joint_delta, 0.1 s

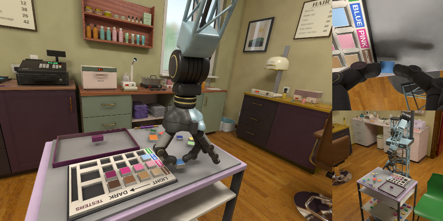R joints -46 46 -33 119 47 30 87, 584 182 49, -1 -2 -100, -30 -95 3, 20, tips 0 -24 158, 30 113 166, 0 20 160, -30 113 167. Torso joints 547. Base. Camera 301 490 329, 73 -62 -28, -62 -78 8

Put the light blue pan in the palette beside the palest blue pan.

R478523480434464551536485t500502499i500492505m500495498r500496502 B500500500
